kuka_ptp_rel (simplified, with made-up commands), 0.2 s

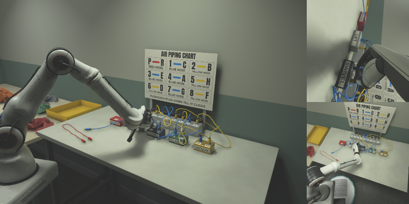R joints 53 31 108 -57 -58 -12, 621 -460 57, 64 -59 -48, 70 71 7, 0, tips 21 52 155, 26 79 157, 9 64 89, -14 62 79, -31 60 72. Torso joints 471. Base. Camera -599 -744 596, 93 22 -30, 24 -97 1

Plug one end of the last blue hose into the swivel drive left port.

PTP_REL {A1 -0.07, A2 -0.52, A3 -0.21, A4 -0.62, A5 0.31, A6 0.79}
GRIP(0.5)
SET_thumb({thumb_x -1.7, thumb_y -15.4, thumb_z 5.8})
SET_index({index_x -3.0, index_y 16.2, index_z 6.3})
SET_middle({middle_x 0.0, middle_y -1.5, middle_z 9.4})
SET_ring({ring_x 0.6, ring_y -3.0, ring_z 8.4})
SET_little({little_x -0.2, little_y -1.4, little_z 6.3})
